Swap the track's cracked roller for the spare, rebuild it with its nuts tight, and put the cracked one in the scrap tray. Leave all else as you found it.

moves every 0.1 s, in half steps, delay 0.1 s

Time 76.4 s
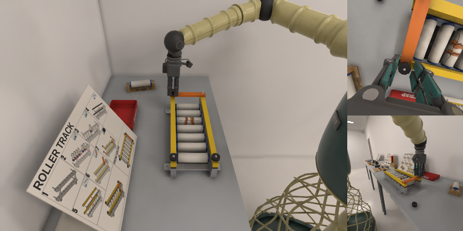C539 R503638466499600499499499400037e608557520

R500498500500600500500e500498500
R501498498500598500500
R501500498500600500500e500500500
R498498499500602500500
R500502500500602500500e500498500
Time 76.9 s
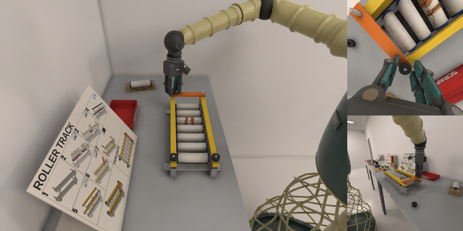C539 R503638466500600500419500441037e608556520

R501500498500602500500e500498500
R502500499500604500500e500500500
R500498500500604500500
R501500498500604500500e500498500
R499500498499604502500
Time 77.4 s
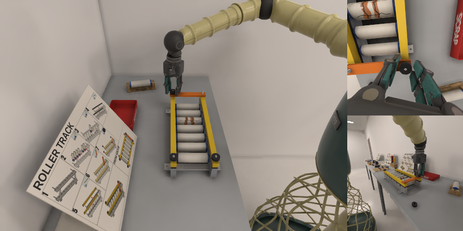C539 R503638466500600501406500535037e608555520

R499500498499602502500e500500500
R500498500500602500500
R500498500498604499500e500500500
R499498498500604500500
R501500498500604500500e500500500
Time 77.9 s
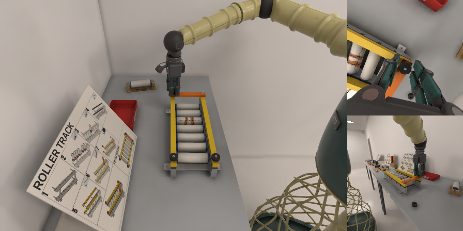C539 R503638466500600500487500599037e608555520

R501498498500604500500
R501500498500604500500e500500500
R498498499499602502500
R500500500498602501500e500500500
R501498498498604499500
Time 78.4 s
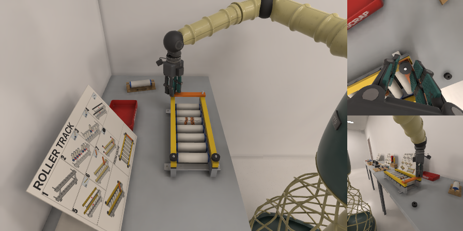C539 R503638466500600500575500566037e607554520

R502500499500604500500e500498500
R501500498500602500500
R501500498500604500500e502498501
R500498500500600500500
R500500500500564500500e500500500
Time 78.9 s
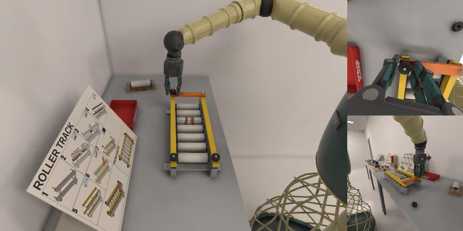C539 R503638466500600500597500475037e607553520

R498498499499524502500
R501500498
R501500498500498500463
hold
R501498498500500500500
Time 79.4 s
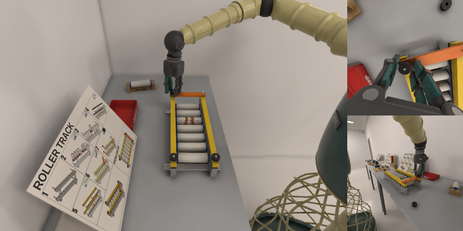C539 R503638466500600499586500448030e608553520

R501498498
hold
hold
R501498498500456500500e498504499
R501498498501412498500
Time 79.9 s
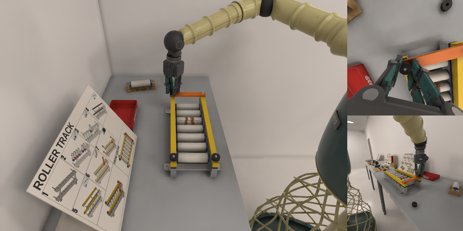C539 R503638466500600499588500452024e608553520

R501498498501398498500e498504499
R501498498502398499500
R501498498502398499500e498504499
R501498498502396499500
R501498498502396499500e498504499
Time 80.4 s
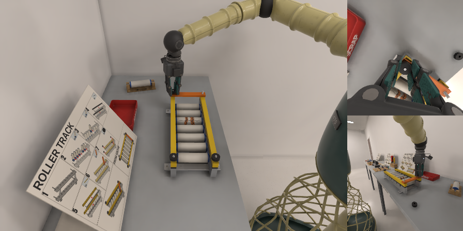C539 R503638466500600499590500544024e608554520

R501498498502396499500
R502498499502396499500e498504499
R501498498502396501500
R501498498502396501500e498504499
R501498498502396501500e498506499
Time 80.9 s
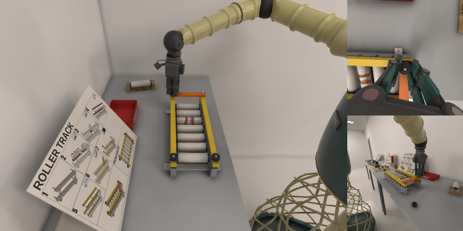C539 R503638466500600499513501599024e608554520

R501498498502396501500
R501498498502396501500e500500500
R501498498502396501500e500504500
R501498498502396501500e500504500
R501498498504398501500e500502500
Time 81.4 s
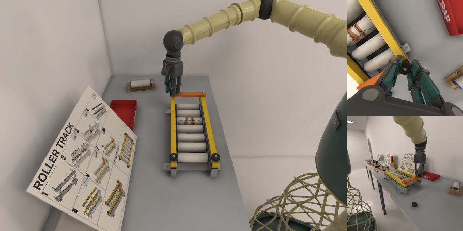C539 R503638466501600499431501572024e608555520

R501498498504396501500e505506504
R502498499501396502500
R502498499501396502500e502498501
R501498498502396501500e502502501
R501498498502396501500
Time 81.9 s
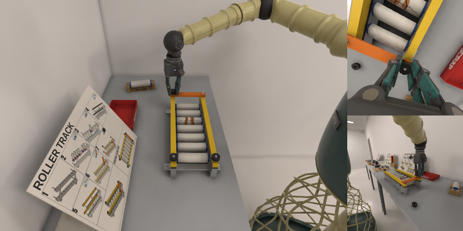C539 R503638466500600500404500474024e608556520

R501498498500398500500e505506504
R501498498500400500500
R502498499500402500500e502500501
R501498498502402501500e502504501
R501498498502402501500
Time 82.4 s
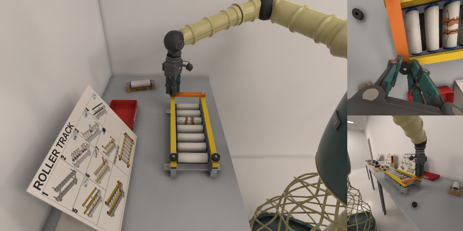C539 R503638466500600500457500410024e608556520

R501498498500402500500e500502500
R501498498500430500500
hold
R501498498500494500500
hold
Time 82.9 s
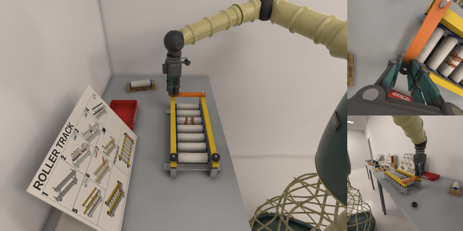C539 R503638466500600499523499403024e608557520

hold
R501498498500502500513
hold
hold
hold
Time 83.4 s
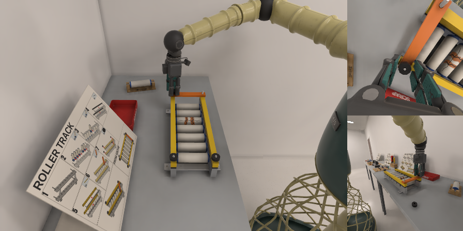C539 R503638466500600499524499403038e608557520

hold
R500500500500528500500e503506503
R500500500500570500500
R501500498500592500500e502494501
R501502496500598500500e502502501
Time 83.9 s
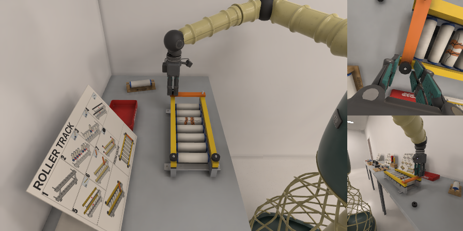C539 R503638466500600499490499401037e608557520

R501498498500598500500
R500498500500598500500e500498500
R500498500500600500500
R500500500500602500500e500500500
R500498500500604500500
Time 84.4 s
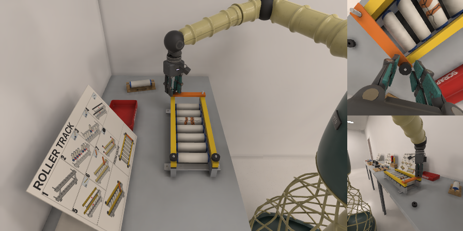C539 R503638466500600500414500450037e608556520

R501500498500604500500e500500500
R499498498499602502500
R501500498500602500500e500500500
R500498500500604500500
R501502498500604500500e500498500
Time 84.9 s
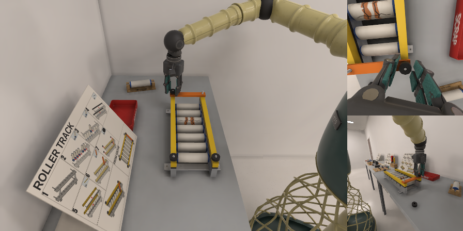C539 R503638466500600500410500544037e608556520

R501500498500602500500
R501500498500602500500e500500500
R498498499500604500500
R500500500500604500500e500498500
R501498498499604502500
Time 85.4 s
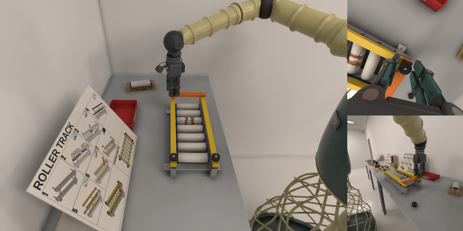C539 R503638466501600501487500599037e607555520

R501498498499604502500e502496501
R501498498498602499500e500500500
R500500500498602499500e500500500
R498500499500604500500
R501498498500604500500e502498501
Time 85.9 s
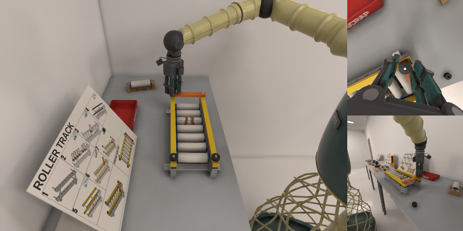C539 R503638466501600500575500566037e608554520

R501498498500602500500
R501500498500602500500e502496501
R498498499499604502500e500500500
R501500498499604502500
R501500498500584500500e502496501
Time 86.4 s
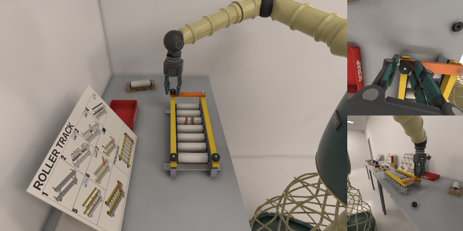C539 R503638466500600500597500474037e608553520

R501498498500542500500
hold
hold
R500500500500500500463
hold
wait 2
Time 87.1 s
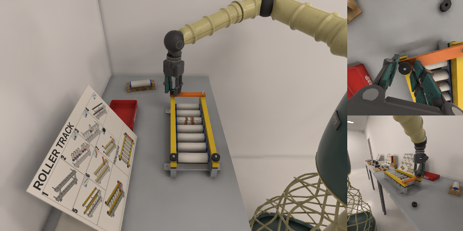C539 R503638466500600500585500448037e608553520

hold
hold
hold
hold
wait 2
R501498498500456500500
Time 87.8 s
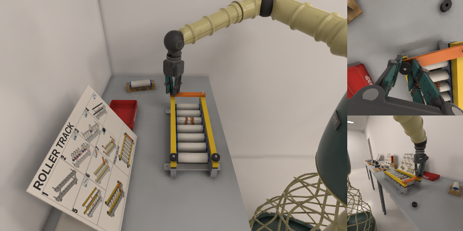C539 R503638466500600500586500448024e608552520

R501498498500412500500e498504499
R501498498501398498500e498508499
R501498498501396498500
R501498496500396500500e498502499
R501498496502398499500e501510502
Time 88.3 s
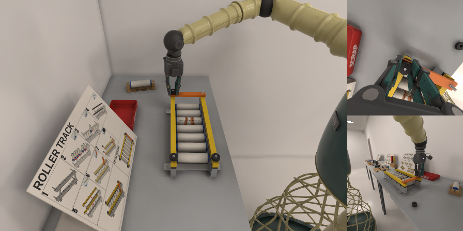C539 R503638466500600499596500526024e608553520

R502498499502396499500
R502498499501396498500e500502500
R502498499502396499500
R502498499502396499500e498504499
R501498498502396499500
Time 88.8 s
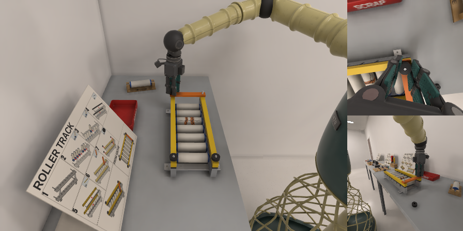C539 R503638466500600500541500591024e608554520

R502498499502396499500e498504499
R502498499502396499500
R502498499502396499500e498504499
R502498499502398501500
R502498499502396501500e498506499
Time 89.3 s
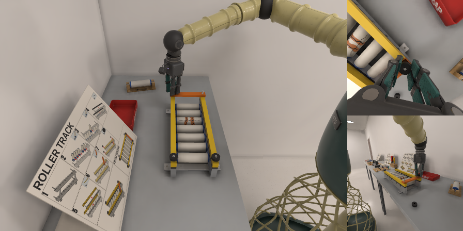C539 R503638466500600500439501579024e608555520

R502498499502396501500
R502498499502396501500e500502500
R501498498502396501500
R501498498502398501500e500502500
R501498498502396501500e505508504
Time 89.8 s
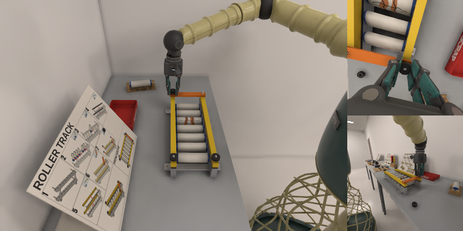C539 R503638466500600500400500493024e608555520

R502498499502396501500
R502498499501400502500e502500501
R501498498501400502500e502504501
R501498498502402501500e502504501
R501498498502402501500
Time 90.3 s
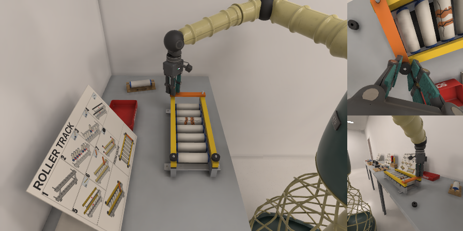C539 R503638466500600500449500414024e608556520

R501498498502402501500e505506504
R501498498502402501500
R501498498500430500500
R501498498500470500500
hold
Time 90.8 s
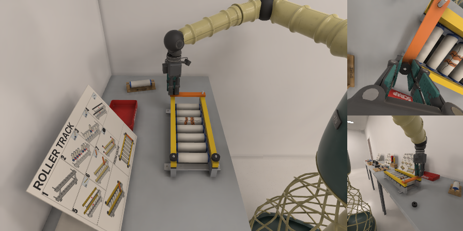C539 R503638466500600499523499403024e608557520

hold
R501498498500502500513
hold
R501498498
hold
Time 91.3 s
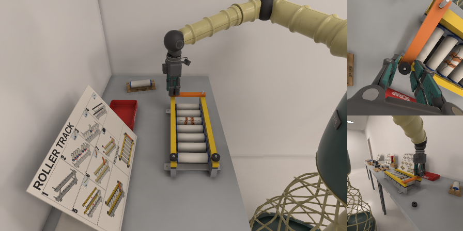C539 R503638466500600499524499403037e608557520

R500500500502512501500e500504500
R500500500500550500500
R501498498500584500500e500500500
R501496498500596500500
R501500498499598502500e500500500
